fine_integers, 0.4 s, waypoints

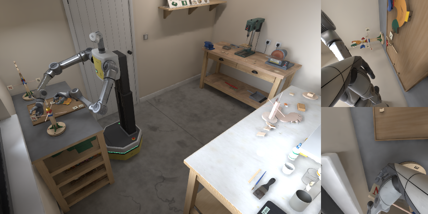R 825 122 1035, 64 77 -2, -2 -1 -100, 38, tips 13 13 128, 16 89 129, 7 47 80, -11 43 71. L 615 1 1031, 91 9 -41, -18 97 -18, 12, tips 16 -31 122, 18 -71 124, 7 -47 80, -11 -44 71. Base. Camera 750 1804 2081, -50 -63 -59, -78 62 0
82549,12160,103547,-15185,5510,-5291,3834,1309,1340,12752,1620,8907,12926,681,4681,7951,-1062,4336,7080,61511,124,103146,-2912,19701,-618,1243,1637,-3054,12239,1773,-7091,12371,696,-4743,7997,-1061,-4354,7118,0,0,0

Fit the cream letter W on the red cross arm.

78760,6133,102536,-14752,7682,-4802,2931,1467,1736,12346,1630,8448,12566,680,4687,8103,-1064,4353,7221,57594,-887,107782,-3992,22044,-4697,1264,1667,-3097,12237,1765,-7044,12368,693,-4746,8010,-1062,-4309,7083,1,7,3
